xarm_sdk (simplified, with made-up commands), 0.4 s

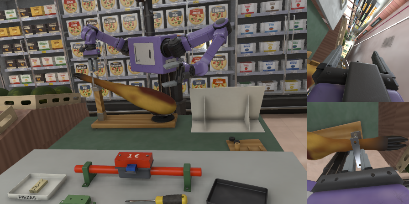R 466 -103 1168, 0 0 -100, 57 -82 0, 19. L 390 439 1152, 95 -31 -3, 13 32 94, 94. Base. Camera 1244 1258 1383, -65 -70 -29, -71 70 -9
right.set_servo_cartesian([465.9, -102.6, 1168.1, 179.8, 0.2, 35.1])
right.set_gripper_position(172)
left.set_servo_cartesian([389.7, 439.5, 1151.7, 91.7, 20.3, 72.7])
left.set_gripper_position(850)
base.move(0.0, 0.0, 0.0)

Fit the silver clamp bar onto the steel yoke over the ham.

right.set_servo_cartesian([469.5, -100.8, 1142.0, 180.1, -0.2, 35.2])
right.set_gripper_position(3)
left.set_servo_cartesian([389.7, 439.4, 1151.7, 91.7, 20.3, 72.6])
